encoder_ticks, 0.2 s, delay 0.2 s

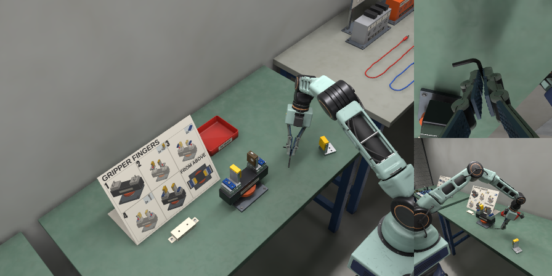R joints 5 60 -29 75 41 72 9, 552 -132 90, -13 33 -93, -82 -57 -9, 5. Torso joints 427. Base. Camera -124 842 1426, 53 -43 -73, -68 -73 -6
2104,2726,1719,2905,2519,2868,2147,5,427,0,0,2048

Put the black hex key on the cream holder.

1939,2479,1710,3248,2540,2610,2033,0,427,0,0,2048
